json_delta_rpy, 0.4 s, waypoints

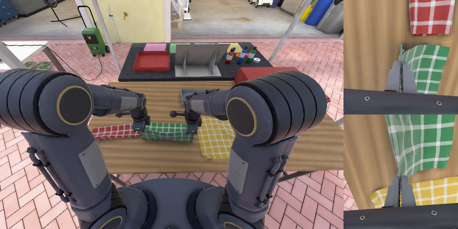R 389 -96 109, -1 -3 -100, 100 -4 -1, 3. L 401 150 109, -1 3 -100, 100 -5 -1, 2. Base. Head 0 52. Camera 48 0 693, 62 0 -78, 0 -100 0

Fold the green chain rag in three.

{"right": {"position": {"x": -2.5, "y": 0.5, "z": 50.0}, "rotation": {"roll": -0.6, "pitch": 0.0, "yaw": 0.0}, "grip": 0.04}, "left": {"position": {"x": -2.7, "y": 0.0, "z": 50.2}, "rotation": {"roll": 0.8, "pitch": 0.0, "yaw": 0.0}, "grip": 0.00}}
